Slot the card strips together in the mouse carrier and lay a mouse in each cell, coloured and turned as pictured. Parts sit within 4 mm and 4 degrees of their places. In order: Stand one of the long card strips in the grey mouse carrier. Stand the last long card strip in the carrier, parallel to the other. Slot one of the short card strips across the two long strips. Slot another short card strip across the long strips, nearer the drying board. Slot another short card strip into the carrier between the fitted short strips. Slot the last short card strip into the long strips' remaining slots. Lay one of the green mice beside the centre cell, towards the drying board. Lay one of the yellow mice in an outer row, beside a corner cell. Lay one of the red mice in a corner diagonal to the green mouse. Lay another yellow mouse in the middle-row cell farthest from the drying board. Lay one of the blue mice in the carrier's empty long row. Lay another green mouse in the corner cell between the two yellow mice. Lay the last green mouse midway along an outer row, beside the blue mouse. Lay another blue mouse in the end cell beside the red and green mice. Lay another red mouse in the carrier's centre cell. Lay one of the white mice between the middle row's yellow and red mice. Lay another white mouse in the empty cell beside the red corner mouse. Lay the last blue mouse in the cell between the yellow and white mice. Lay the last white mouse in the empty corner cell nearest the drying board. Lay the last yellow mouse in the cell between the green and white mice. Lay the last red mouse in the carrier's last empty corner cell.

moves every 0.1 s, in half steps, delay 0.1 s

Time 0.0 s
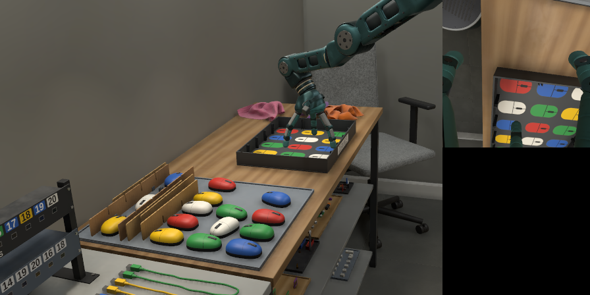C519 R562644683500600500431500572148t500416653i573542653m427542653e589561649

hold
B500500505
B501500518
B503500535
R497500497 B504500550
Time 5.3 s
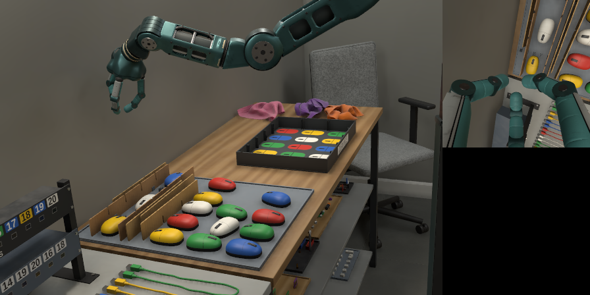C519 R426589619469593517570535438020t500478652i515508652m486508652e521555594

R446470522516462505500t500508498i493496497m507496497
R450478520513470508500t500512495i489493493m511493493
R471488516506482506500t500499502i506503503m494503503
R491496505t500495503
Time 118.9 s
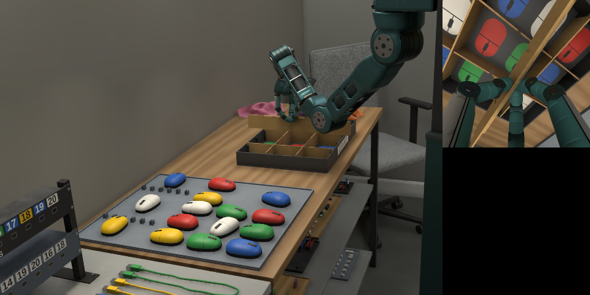C519 R552641735504600499467500406001t500486651i505503651m495503650e575625676

R523518526498508494500
R507522510
R501518502
R499508498501500497500
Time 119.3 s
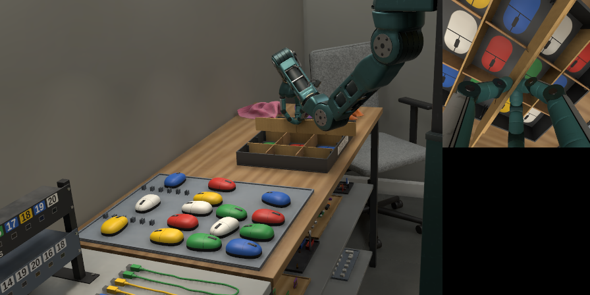C519 R557645739507600498463500407001t500486651i505503651m495503650e577624679

hold
hold
hold
R499498503494502502500
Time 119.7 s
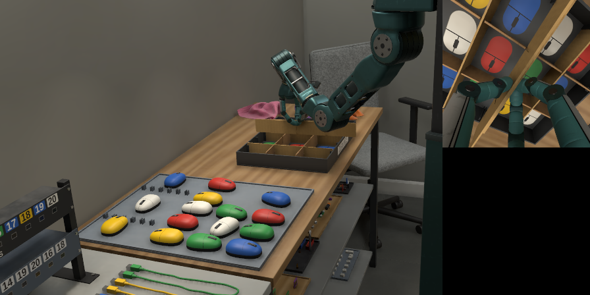C519 R557646739508600498463501407001t500486651i505503651m495503650e577624678

R499498503489504504500
hold
hold
hold
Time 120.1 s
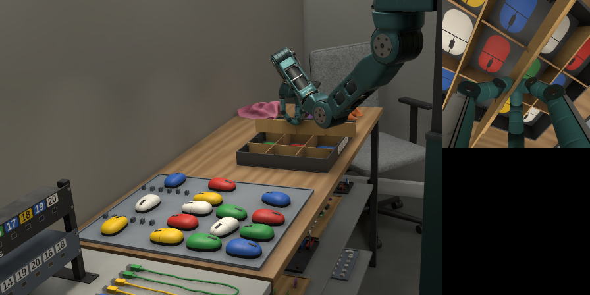C519 R557646739506600493461496408001t500486651i505503651m495503650e577622680

R500502500
R500506500498500501500
R500510500
R500510500
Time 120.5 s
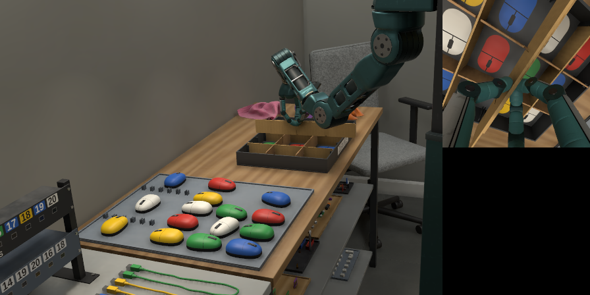C519 R557646739506600492461495408001t500486651i505503651m495503650e577622680

R500512500499500498500
R498512501
R498508501
R498506501
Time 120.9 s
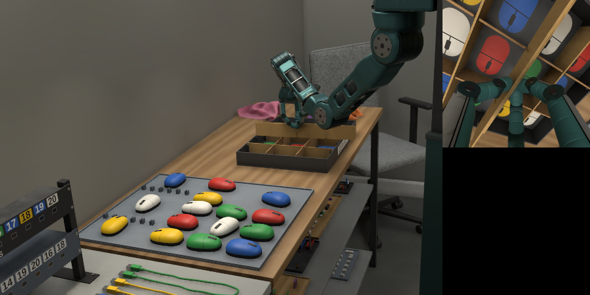C519 R556649739507599492461495408001t500486651i505503651m495503650e577623680

R498506501
R500506500501500502500
R502508499
R502510499501500504500
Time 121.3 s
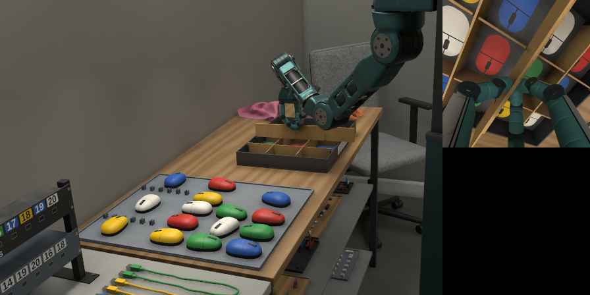C519 R556650739506599492461495408001t500486651i505503651m495503650e577623680

R502514499
R503520497501500502500
hold
R504508499
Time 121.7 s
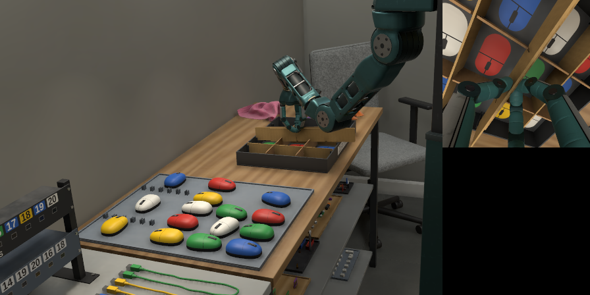C519 R556653739504600493461495408001t500486651i505503651m495503650e579625678

hold
hold
R504494499
R504484499
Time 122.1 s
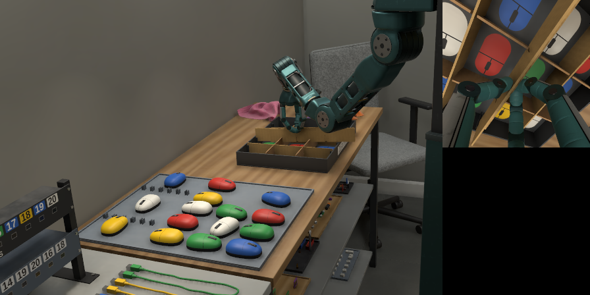C519 R556652739504600493461495408001t500486651i505503651m495503650e579625678

R502474499
R502470499499500498500
R500470500
R498476501
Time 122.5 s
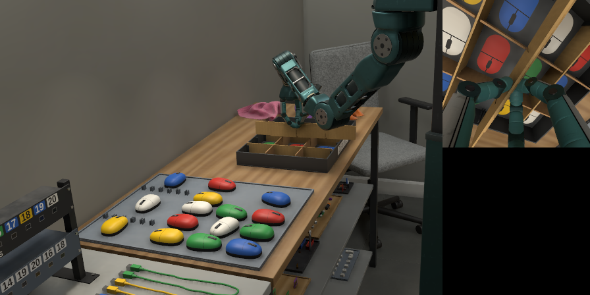C519 R557647739505600493461495408001t500486651i505503651m495503650e578623680

R498486501
hold
hold
R499504498499502498500
R497510499501502496500
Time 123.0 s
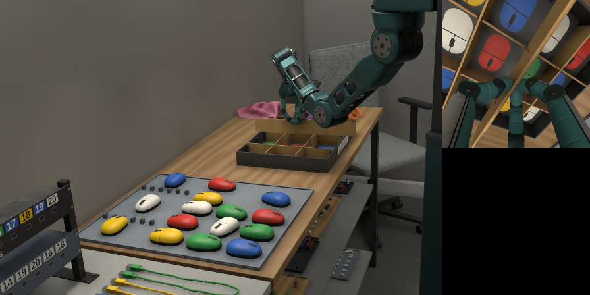C519 R556645739505600492461495408001t500486651i505503651m495503650e577622681

R497512499
R500512500
R500512500499500498500
R500512500
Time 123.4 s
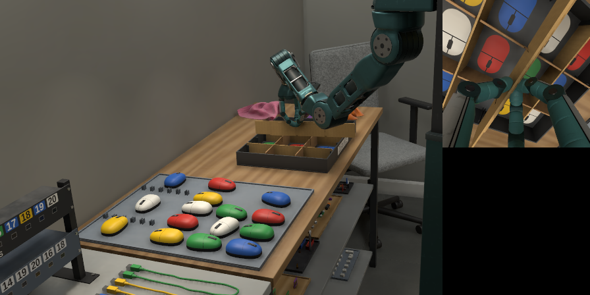C519 R556647739507599493460496408001t500486651i505503651m495503650e577623680

R498510501
R496506501
R498504501
R500506500501500502500
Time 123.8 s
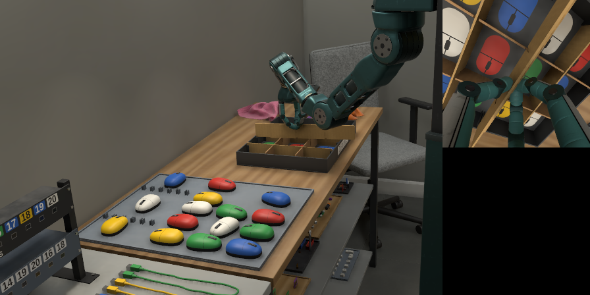C519 R556649739508599492460496408001t500486651i505503651m495503650e577623680

R502508499
R502510499503500503500
R504514499
R503516497501500504500
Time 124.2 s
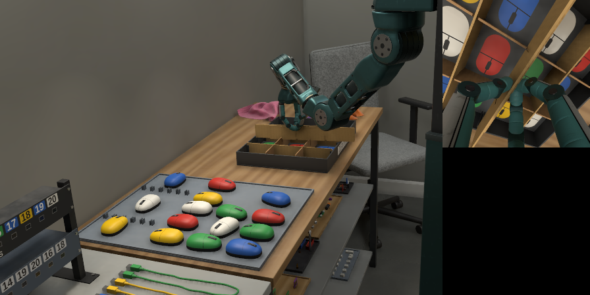C519 R556651739506600494460497408001t500486651i505503651m495503650e578625678

R503516497
R502508499
hold
hold
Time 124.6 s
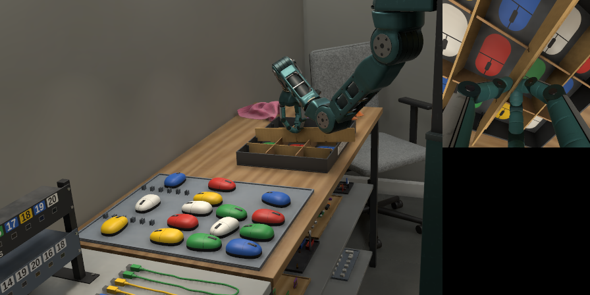C519 R556653739504600494460497408001t500486651i505503651m495503650e579626678

R502492499499500498500
R502482499
R502474499499500498500
R499472498497500499500
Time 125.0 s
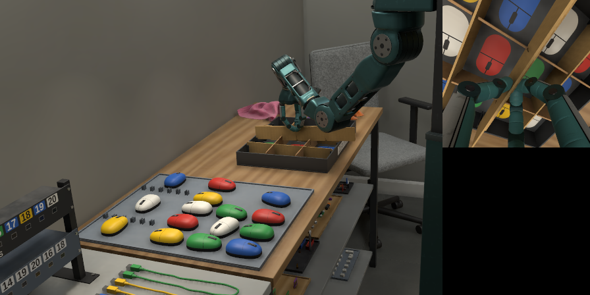C519 R556651739505600494460497408001t500486651i505503651m495503650e578625678

R497472499
R498474501499500498500
hold
R500494500
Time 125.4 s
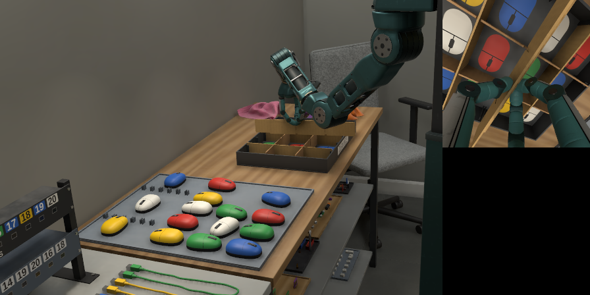C519 R556645739507600493460496408001t500486651i505503651m495503650e577622680

hold
R500500500
hold
R500506500
R502510499
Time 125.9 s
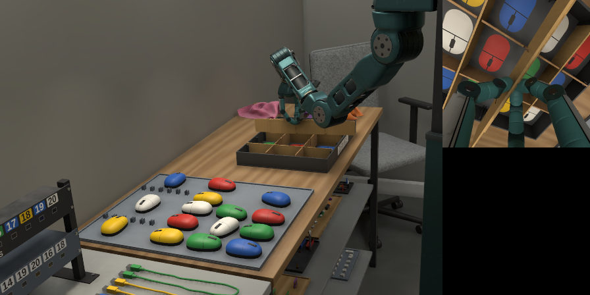C519 R556645739507600493460496408001t500486651i505503651m495503650e576622681

R502512499
R502512499
R500512500
R498512501
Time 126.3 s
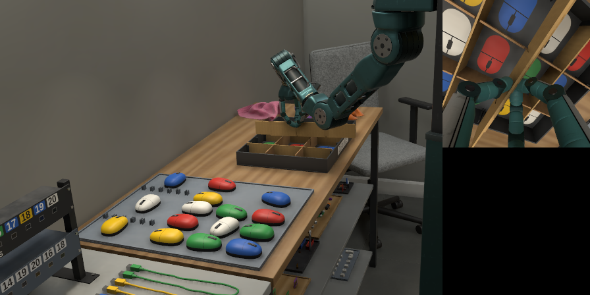C519 R556648739507600493460496408001t500486651i505503651m495503650e577623680

R498508501
R496506501
R498506501
R500506500
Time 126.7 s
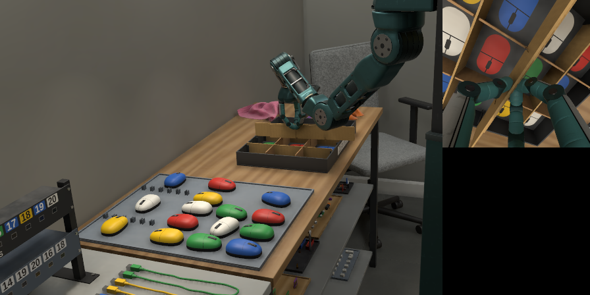C519 R556649739507600493460496408001t500486651i505503651m495503650e577623679

R501508497501500502500
R503512497
R504514499501500504500
R504516499
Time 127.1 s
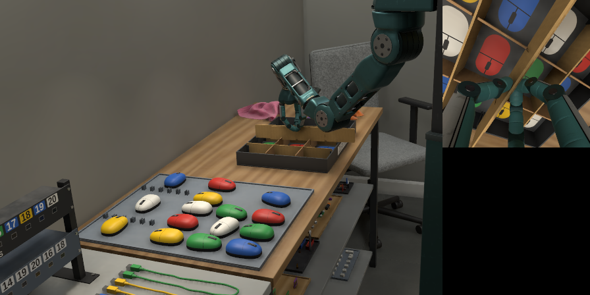C519 R556651739505600494460497408001t500486651i505503651m495503650e578625678

R501516497
R501516497
hold
hold
R502504499
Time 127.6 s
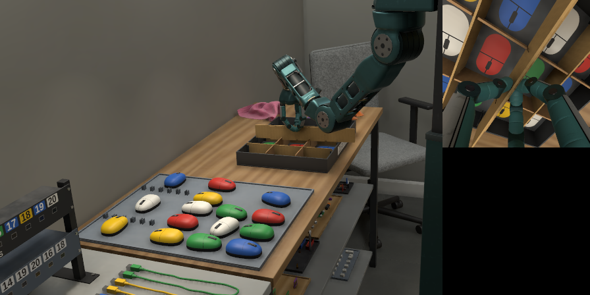C519 R556651739504600495460497408001t500486651i505503651m495503650e578625678

R502494499
R500484500497500499500
R500474500
R500470500499500498500
